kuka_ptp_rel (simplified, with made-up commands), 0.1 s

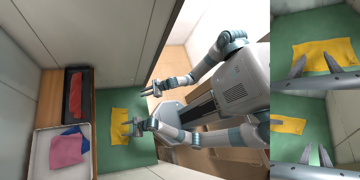R joints -5 2 -21 131 -18 -88 21, 509 -150 911, 66 -6 -75, -9 -100 0, 26. L joints 14 1 -23 98 -6 -70 19, 675 90 843, 66 -7 -75, -9 -100 1, 66. Torso joints 848. Base. Camera 723 210 1850, -16 -38 -91, -98 14 12

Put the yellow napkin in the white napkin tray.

L: PTP_REL {A1 0.51, A2 -0.68, A3 -0.22, A4 -1.28, A5 -0.54, A6 0.51, A7 0.27}
L: GRIP(66.0)
